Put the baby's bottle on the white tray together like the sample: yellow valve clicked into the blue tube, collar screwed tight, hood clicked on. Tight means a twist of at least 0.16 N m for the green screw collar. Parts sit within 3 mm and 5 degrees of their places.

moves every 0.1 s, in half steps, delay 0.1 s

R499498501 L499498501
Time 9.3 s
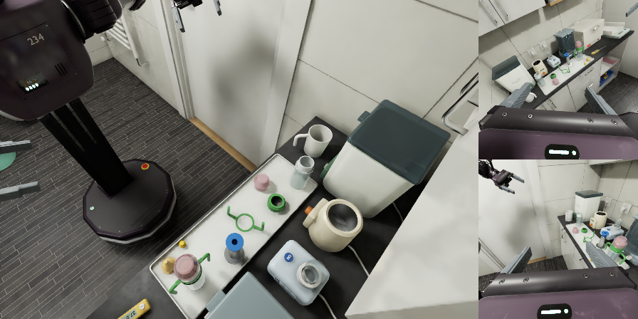C556 R396611322581532549552498415110e275624309 L473596437529542414408536487110e398614521

B503501500
R497500500 B511503501
B522505502
B532508503
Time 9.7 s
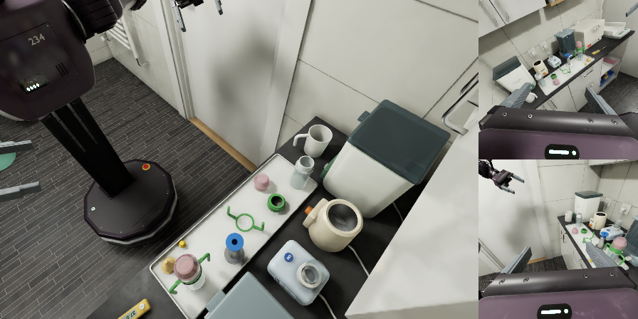C556 R399611320581532549552497415110e280624306 L476596436529542414408537486110e402613518

L509504495 B541511504
B547512504
B552513504
B554514505
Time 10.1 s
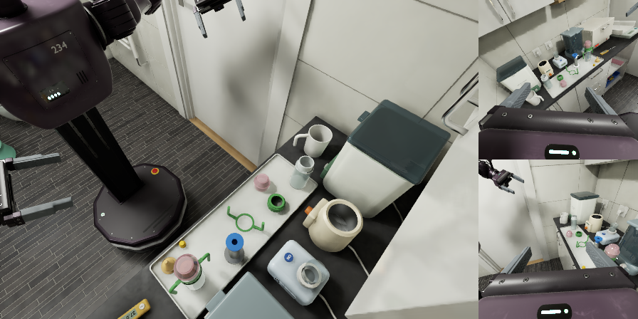C556 R420611311580532550553498415110e300624296 L496596427530542414408536485110e419613510

B555514505
B553514505
B549513504
B543511504
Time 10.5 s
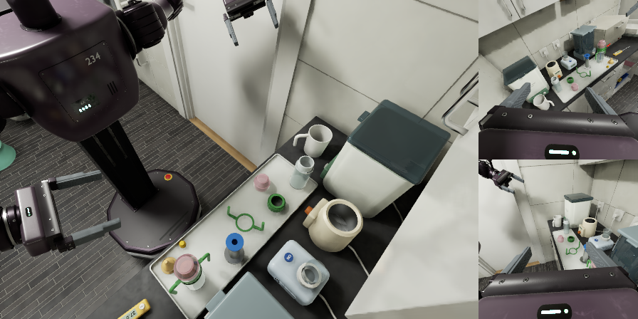C556 R445611301580533551555498416110e324624285 L519597419531542415408536484110e440613500

B535509503
B526506502
B516504501
hold
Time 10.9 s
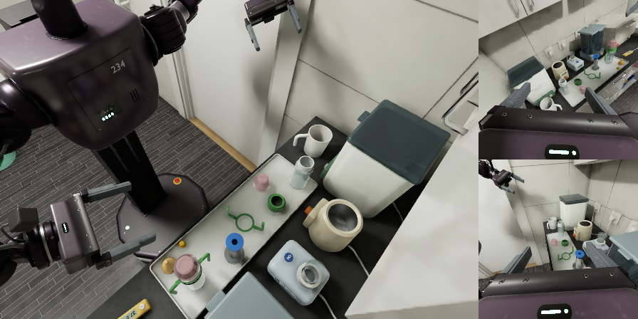C556 R457611296579533552555498417110e336625280 L530597415532542415408536483110e450614495

hold
hold
hold
hold
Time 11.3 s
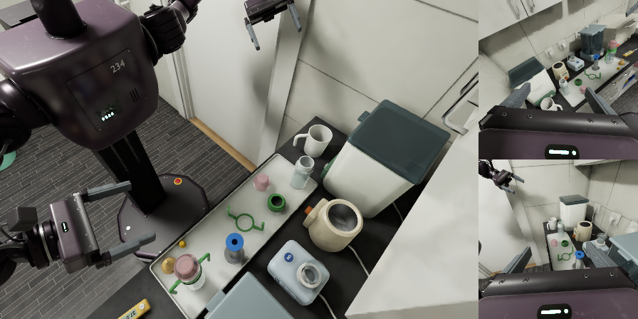C556 R455611297579532552555498417110e336624280 L529596415532542415408536483110e451614496

hold
hold
hold
hold
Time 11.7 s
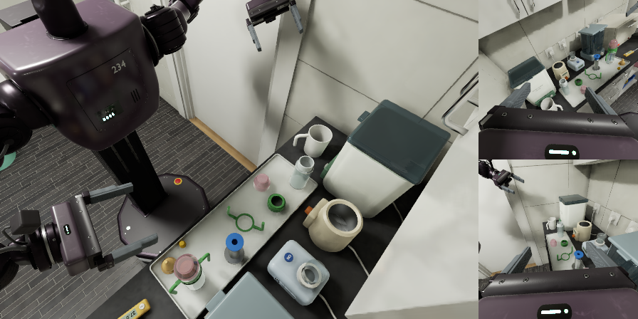C556 R456611296579532552555498417110e336624279 L530596415532542415408536483110e451613495

hold
R504508504498502504460 L502508493499500501466
R512520510497506508460 L508518482498502504500
R524534519497510514460 L515532472498504507500
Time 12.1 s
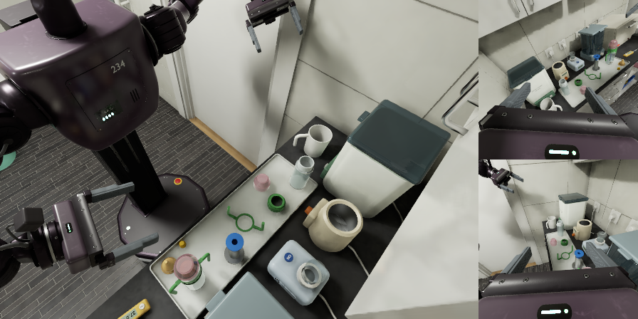C556 R458613297579536550554499416110e337623279 L530598413531542415408535484109e451614495

R532544525497514520500 L519544462497504508500
R528540520495514518460 L518540466497504508500
R518530516497510514460 L512530475497504506500
R514526514498508510464e505454485 L509524478498502504500
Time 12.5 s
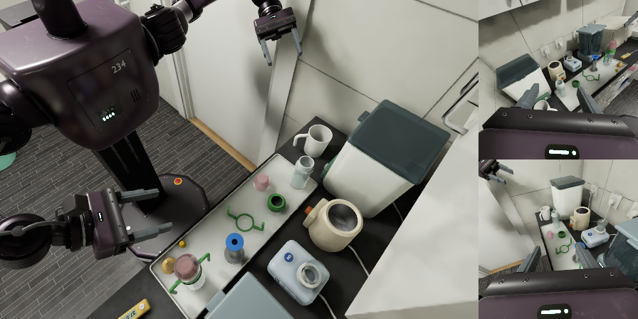C556 R464622302578548542546503411056e337610274 L535607405525542413405529487076e455612496

R512524513498508510500e517476483 L509522478498502504500
R514526512497510511500e534514481 L510524476498502504500e521500496
R524538516497512517500e573562475 L516538465498504507500
R532554525495516524500e608582471 L522552454497506511500
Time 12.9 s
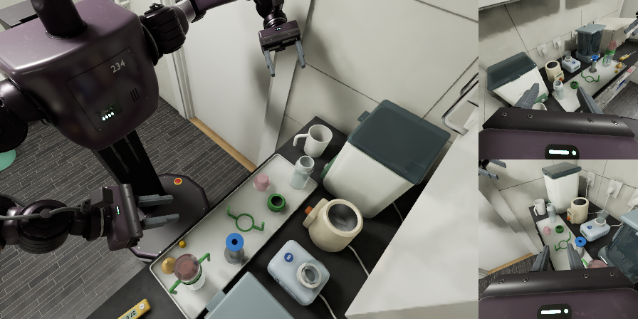C556 R468629305575556535538506408034e346614269 L538614399521542412404524488076e460612495

R539560532494518528500 L528560446495506513500
R542562535494518528500e629534479 L531564443495506513500
R540564536492520530500e624498479 L528566443495506513500
R536564535492520530500e621476485 L528566443495506513500
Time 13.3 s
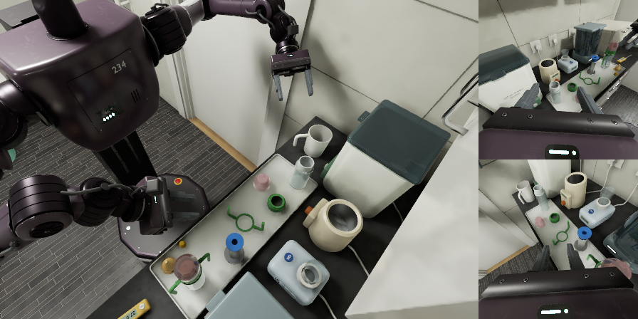C556 R478644312565573521523508403034e374622264 L545628386512541410401514493076e473608493

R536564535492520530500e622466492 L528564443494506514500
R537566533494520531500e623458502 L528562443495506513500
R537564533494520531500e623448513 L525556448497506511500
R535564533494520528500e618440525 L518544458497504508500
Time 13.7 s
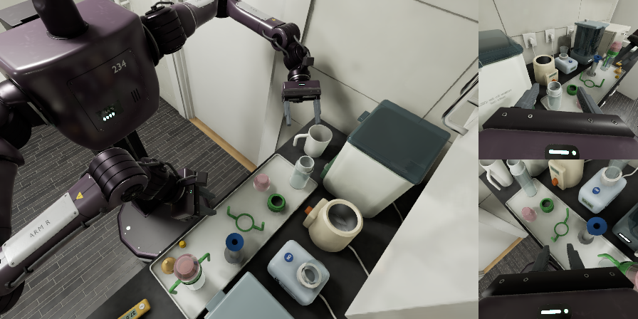C556 R487658320549587508506506400034e401612265 L552643374503539408400503498076e489601486

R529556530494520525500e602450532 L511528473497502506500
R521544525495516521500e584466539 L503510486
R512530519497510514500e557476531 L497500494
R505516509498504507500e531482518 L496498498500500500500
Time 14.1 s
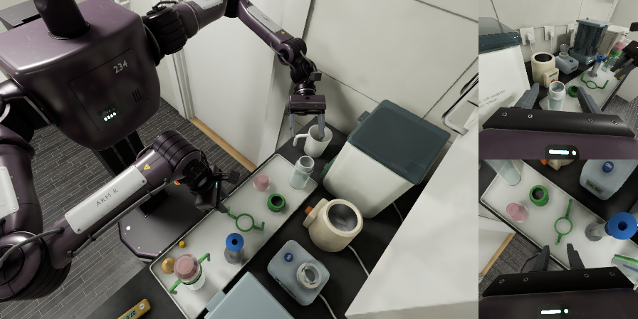C556 R493669326534594499493502400034e420604272 L554647370501538407400500499076e494599483

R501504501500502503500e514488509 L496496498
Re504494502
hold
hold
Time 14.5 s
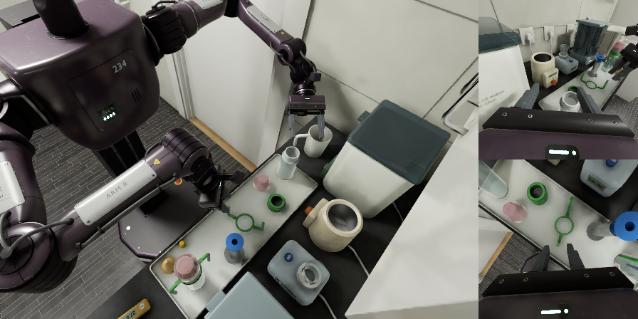C556 R494670326533594499492502400034e421602273 L554647370501538407400500499076e494599482

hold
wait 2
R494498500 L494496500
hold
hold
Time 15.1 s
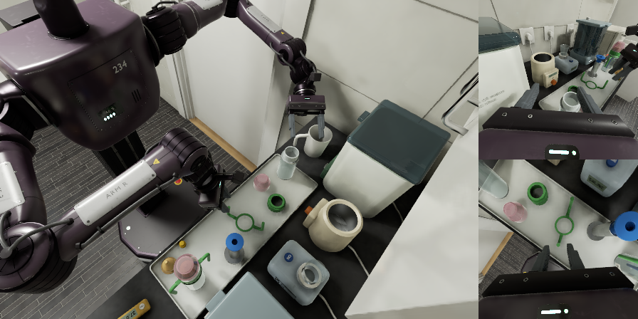C556 R494670326533594499492502400034e421602273 L554647370501538407400500499076e494599483

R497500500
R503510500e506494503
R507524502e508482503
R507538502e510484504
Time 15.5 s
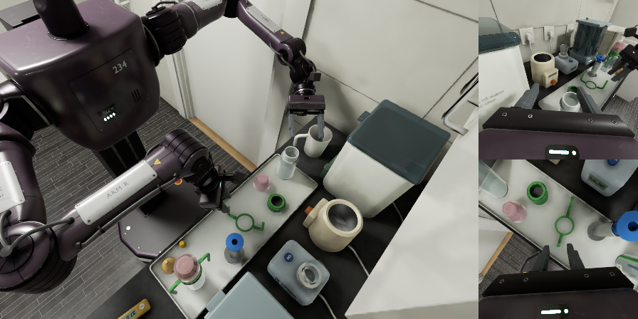C556 R495674326533594499492502400034e422600273 L554647370501538407400500499076e494599483

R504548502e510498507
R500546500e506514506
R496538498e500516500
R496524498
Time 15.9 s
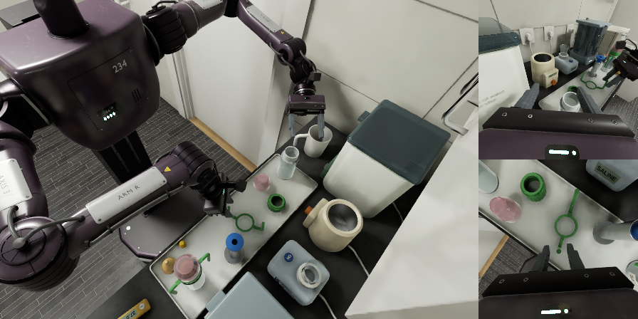C556 R495683326533594499492502400034e423601274 L554647370501538407400500499076e494599483

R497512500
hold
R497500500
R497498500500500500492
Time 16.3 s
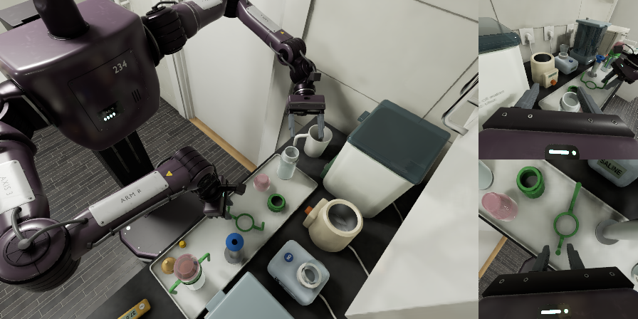C556 R495684326533594499492502400034e423602274 L554647370501538407400500499076e494599483

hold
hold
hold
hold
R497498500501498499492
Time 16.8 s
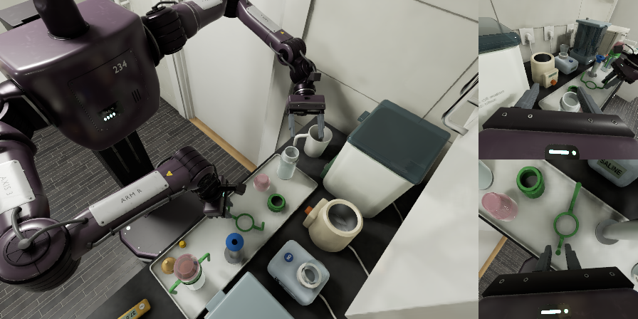C556 R495684326533594499492502400026e423602274 L554647370501538407400500499076e494599483

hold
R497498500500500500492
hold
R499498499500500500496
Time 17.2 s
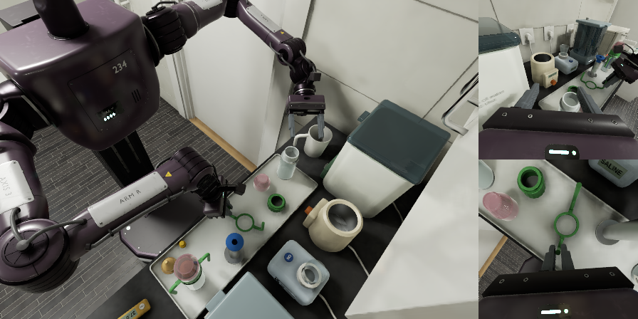C556 R495684326533594499493502400010e423602274 L554647370501538407400500499076e494599483

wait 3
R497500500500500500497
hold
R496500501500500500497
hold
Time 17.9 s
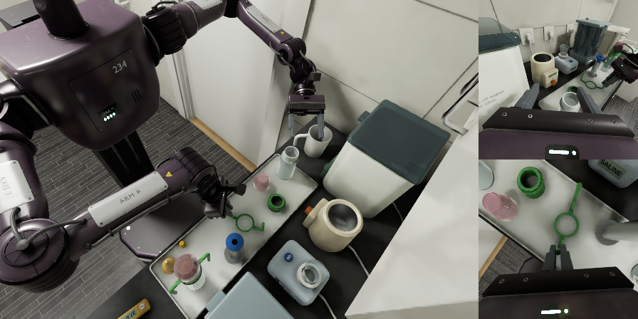C556 R496684326533594499493502400008e423602274 L554647370501538407400500499076e494599483

hold
hold
R494488500 L490496496500500506500
R492476500501500499500 L482496490500500511500
R490462501506502494500 L471496481498502518500
